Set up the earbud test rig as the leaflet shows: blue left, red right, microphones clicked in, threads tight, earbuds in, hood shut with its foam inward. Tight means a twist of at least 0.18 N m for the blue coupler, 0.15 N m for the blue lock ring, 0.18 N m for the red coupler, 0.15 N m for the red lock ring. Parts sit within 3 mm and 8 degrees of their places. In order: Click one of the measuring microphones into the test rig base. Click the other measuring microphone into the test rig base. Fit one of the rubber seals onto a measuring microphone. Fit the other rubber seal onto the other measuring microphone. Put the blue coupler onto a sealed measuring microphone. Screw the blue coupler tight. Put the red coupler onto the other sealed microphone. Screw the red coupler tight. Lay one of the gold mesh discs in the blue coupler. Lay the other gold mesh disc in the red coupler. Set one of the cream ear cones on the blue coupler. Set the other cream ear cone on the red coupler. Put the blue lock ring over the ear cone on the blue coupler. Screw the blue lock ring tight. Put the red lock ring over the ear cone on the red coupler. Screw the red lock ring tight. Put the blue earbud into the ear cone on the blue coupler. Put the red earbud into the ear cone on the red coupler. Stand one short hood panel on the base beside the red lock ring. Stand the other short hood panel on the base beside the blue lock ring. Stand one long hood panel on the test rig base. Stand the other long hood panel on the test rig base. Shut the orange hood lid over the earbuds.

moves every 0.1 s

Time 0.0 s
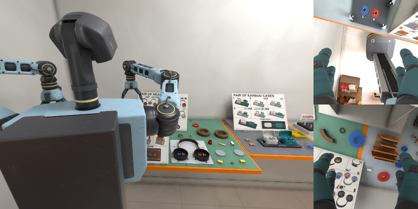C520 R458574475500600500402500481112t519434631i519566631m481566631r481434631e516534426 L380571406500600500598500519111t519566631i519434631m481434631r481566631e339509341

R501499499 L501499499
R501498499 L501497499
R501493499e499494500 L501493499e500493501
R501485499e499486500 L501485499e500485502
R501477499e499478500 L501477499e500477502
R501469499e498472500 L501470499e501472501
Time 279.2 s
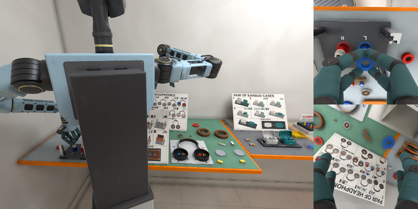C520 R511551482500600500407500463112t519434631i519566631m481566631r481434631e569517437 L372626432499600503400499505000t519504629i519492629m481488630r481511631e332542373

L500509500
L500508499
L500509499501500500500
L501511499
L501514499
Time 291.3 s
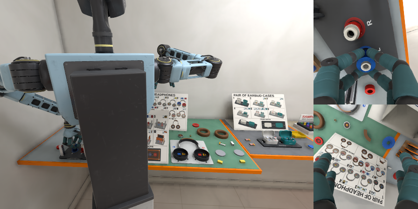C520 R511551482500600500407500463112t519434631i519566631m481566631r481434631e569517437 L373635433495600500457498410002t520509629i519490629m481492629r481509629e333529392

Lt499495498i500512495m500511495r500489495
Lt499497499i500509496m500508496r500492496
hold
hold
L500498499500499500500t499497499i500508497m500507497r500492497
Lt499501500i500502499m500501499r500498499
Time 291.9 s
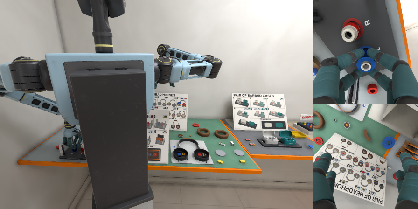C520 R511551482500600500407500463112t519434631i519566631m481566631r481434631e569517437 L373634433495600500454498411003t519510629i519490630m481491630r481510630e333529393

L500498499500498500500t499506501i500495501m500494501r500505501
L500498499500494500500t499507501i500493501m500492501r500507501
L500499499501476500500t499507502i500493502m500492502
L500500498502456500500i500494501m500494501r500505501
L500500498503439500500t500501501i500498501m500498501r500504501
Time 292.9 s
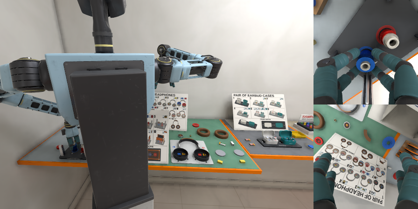C520 R511551482500600500407500463112t519434631i519566631m481566631r481434631e569517437 L373634433495600500571504429018t518517632i519483631m481483631r481518631e333535387

L499500499504427500500
L500500498504428500500
L499500498504427500500
L499500499504427499500e500507493
L499500499504427499500
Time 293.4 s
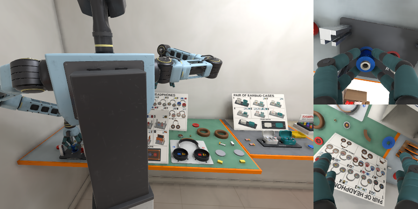C520 R511551482500600500407500463112t519434631i519566631m481566631r481434631e569517437 L373634433495600500598505521018t518517632i519483631m481483631r481518631e333539384

L500499499504427500500
L501500498503427500500
L500500499504427500500
L500500499504427500500
L500500499504427500500
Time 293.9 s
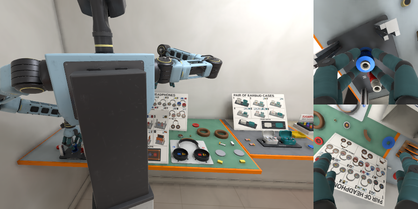C520 R511551482500600500407500463112t519434631i519566631m481566631r481434631e569517437 L373634433495600500536502593017t518517632i519484631m481483631r481518631e333542381

L500500498504427500500e501506494
L500500499504427500500
L500499499504427500500
L500499499504427499500
L499500499504427499500
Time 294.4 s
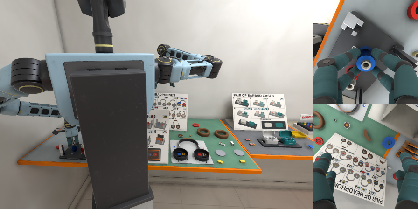C520 R511551482500600500407500463112t519434631i519566631m481566631r481434631e569517437 L373634433495600500441497581018t518517632i519483631m481483631r481518631e334545378

L499500499504427499500
L499500499503428500500e503508495
L500500499503428500500
L499500499503427500500
L500500499504430499500
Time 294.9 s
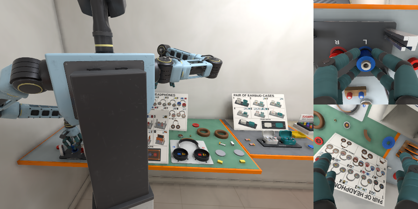C520 R511551482500600500407500463112t519434631i519566631m481566631r481434631e569517437 L373634433495600500400495495018t518517632i519483631m481483631r481517631e335548375

L500500499503449500500
L500500499502471500500
hold
hold
hold
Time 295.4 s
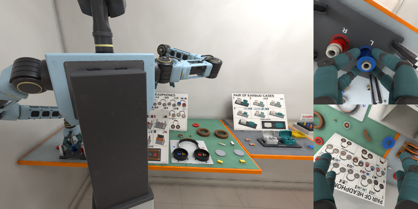C520 R511551482500600500407500463112t519434631i519566631m481566631r481434631e569517437 L373634433495600500408495461018t518517631i519483631m481483631r481517631e336550374

hold
Lt500494500i500505500m500506500r500494500
hold
L500499499500501500500i500505500r500494500
L500499499500505500500t500497498i500504498m500504498r500496498
L500499499499524500500t500494497i500509496m500508496r500492496e498495505
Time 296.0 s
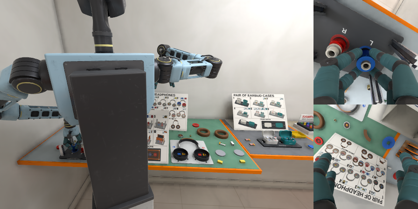C520 R510551482500600500407500463112t519434631i519566631m481566631r481434631e569517437 L373634433495600500407495464010t518513631i519487631m481487631r481512631e336550374

L500500499498545500500t500493496i500511495m500511495r500491495
L500499499497561500500t500493497m500510495r500490495
L500499499496569500500t500492496i500513494m500512494r500488494
L500499499496572500500t500491496i500515493m500513494r500488495
L500498499497573500500t499490495i500517491m500514493r500487494e497490508
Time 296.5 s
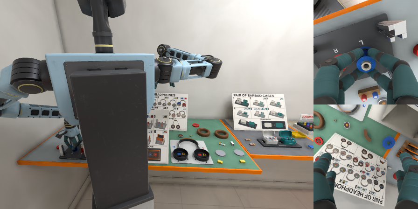C520 R511551482500600500407500463112t519434631i519566631m481566631r481434631e569517437 L373635433495600500410496544005t519510630i519489630m481491629r481509629e335548376

L499498499497573500500i500517492m500513494
L499498499497573501500t499491496
L499498499497573501500
L500498499497573501500
L499498499496573501500e498490509
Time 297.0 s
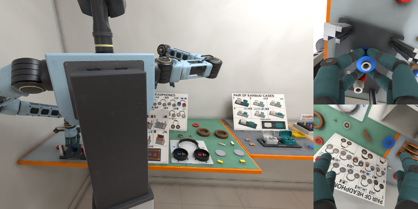C520 R511551482500600500407500463112t519434631i519566631m481566631r481434631e569517437 L373635433495600501488499599003t519510629i519490630m481492629r481509629e334544379

L499498499496573501500
L499498499496573501500
L500498500497572500500
L500498500497572500500
L500498500497573500500
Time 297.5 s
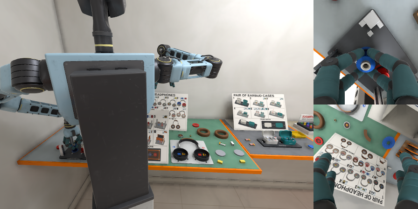C520 R511551482500600500407500463112t519434631i519566631m481566631r481434631e569517437 L373635433495600500576503564003t519509629i519490630m481492629r481509629e333541382

L500498500497573501500e499490510
L500498500497573501500
L500497500497573500500
L500498500496573500500
L500498500496573500500
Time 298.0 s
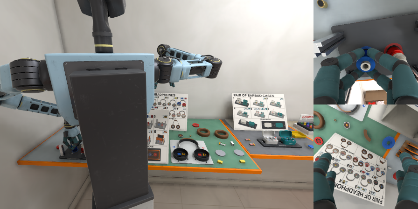C520 R510551482500600500407500463112t519434631i519566631m481566631r481434631e569517437 L372635433495600500596505471003t519509629i519490630m481492629r481509629e333538385

L500498500497573500500e500488511
L501498499497573500500
L501497499497573500500
L501498499496573501500
L501498499496573501500t498493497i501515492m501513493r501488494
